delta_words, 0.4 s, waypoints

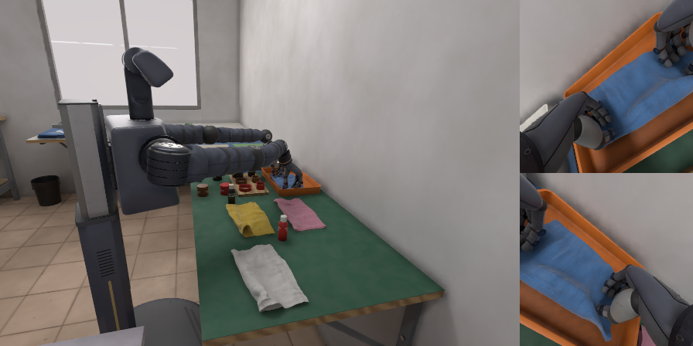R 165 500 1265, -15 99 0, 94 14 30, 20, tips 14 30 125, 21 65 125, 4 65 125, -13 65 122, -27 67 109. L 106 499 1435, -19 98 -9, -96 -20 -19, 12, tips 15 -34 124, 21 -60 125, 5 -61 125, -12 -61 122, -27 -63 109. Base. Camera 522, 1 33 95, 100 -3 0

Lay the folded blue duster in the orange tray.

R up 8 tipaway 1 ccw 3 tipright 1 open 2t500500500i500503501m500503502r500501500l500500500 L left 1 up 8 cw 1 tipright 2 open 7t500504500i500496500m499494501r500497500l500497500 B500500500
